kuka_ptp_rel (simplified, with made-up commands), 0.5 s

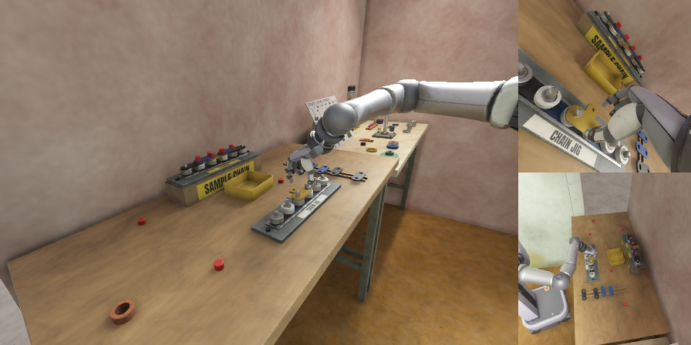R joints 93 43 84 110 -126 -86 90, 531 -102 70, -1 -2 -100, 93 -36 0, 32, tips 13 9 104, 13 70 105, 6 36 61, -8 34 54. Torso joints 704. Base. Camera 376 466 340, 41 -83 -38, -91 -42 -6

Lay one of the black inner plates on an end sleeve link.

PTP_REL {A1 2.04, A2 22.55, A3 -0.85, A4 8.61, A5 1.76, A6 9.65, A7 -15.35}
GRIP(25.2)
SET_thumb({thumb_x 0.1, thumb_y 3.0, thumb_z 0.0})
SET_index({index_x 0.2, index_y -3.9, index_z 0.0})
SET_middle({middle_x -1.0, middle_y 0.0, middle_z -0.1})
SET_ring({ring_x 0.0, ring_y 0.0, ring_z 0.7})
SET_torso({t1 -3.4})
